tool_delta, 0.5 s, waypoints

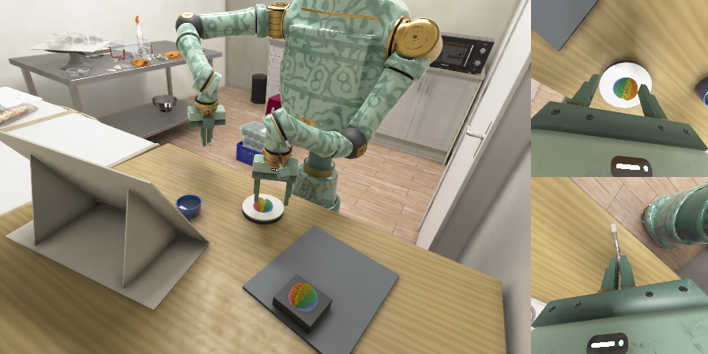R -164 451 903, -6 99 14, 94 1 34, 6. L 52 485 650, -1 100 0, -100 -1 8, 70. Base. Camera 554, 4 54 84, 100 -7 0

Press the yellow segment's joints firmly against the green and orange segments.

R500500500500500500494 L500500500 B500500500
